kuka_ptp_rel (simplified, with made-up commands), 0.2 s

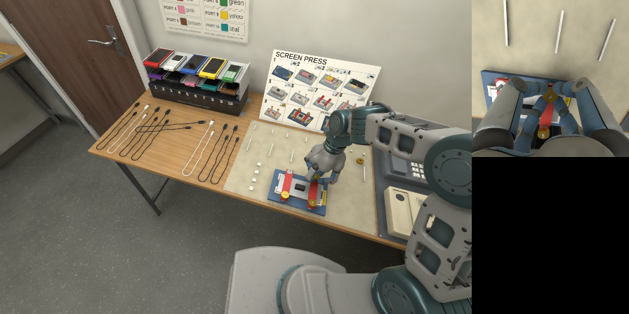R joints 83 -99 21 107 0 51 154, 440 -60 56, 0 0 -100, -74 -68 0, 19, tips 0 -19 156, 19 0 157, 0 19 158, -20 0 157. Torso joints 530. Base. Camera 13 173 690, 59 8 -80, 13 -99 0

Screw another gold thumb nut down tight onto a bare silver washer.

PTP_REL {A1 -0.25, A2 0.01, A3 -0.18, A4 0.29, A5 0.13, A6 -0.18, A7 7.57}
GRIP(5.9)
SET_thumb({thumb_x 0.0, thumb_y -12.0, thumb_z 6.0})
SET_index({index_x 21.9, index_y -1.0, index_z 12.0})
SET_middle({middle_x -1.0, middle_y 23.0, middle_z 12.0})
SET_ring({ring_x -20.1, ring_y -1.0, ring_z 11.0})
